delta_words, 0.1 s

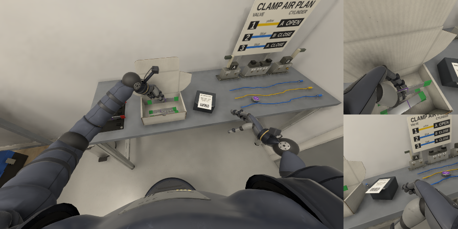R 313 506 321, -73 57 37, 33 -18 93, 96, tips 15 -12 123, 21 106 124, 4 106 125, -13 107 122, -28 104 102. L -53 475 446, 57 81 -15, 16 -29 -94, 1, tips 15 -38 124, 24 -54 126, 7 -55 125, -10 -43 56, -22 -42 50. Camera 1434, 0 81 58, 100 0 0

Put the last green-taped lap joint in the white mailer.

R right 0 tipaway 0 L down 21 tipaway 0 close 1t503481493i497511495m499509496r500500500l501500500
